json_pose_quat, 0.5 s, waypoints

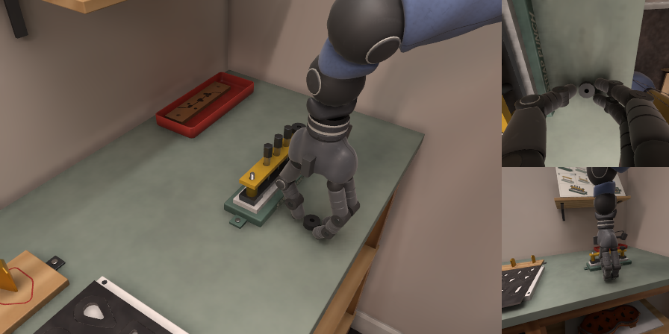R 630 -242 884, 0 0 -100, -97 -23 0, 30, tips 0 -27 177, 15 26 178, -15 26 178. Base. Camera 297 172 1403, 60 -50 -62, -61 -79 4
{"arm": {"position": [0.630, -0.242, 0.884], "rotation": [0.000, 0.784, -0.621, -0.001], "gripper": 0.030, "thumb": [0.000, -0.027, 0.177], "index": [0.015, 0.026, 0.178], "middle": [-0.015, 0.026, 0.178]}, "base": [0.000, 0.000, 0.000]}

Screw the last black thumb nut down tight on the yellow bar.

{"arm": {"position": [0.630, -0.242, 0.883], "rotation": [-0.001, 0.784, -0.621, -0.001], "gripper": 0.004, "thumb": [0.000, -0.002, 0.168], "index": [0.015, 0.006, 0.172], "middle": [-0.015, 0.005, 0.172]}}
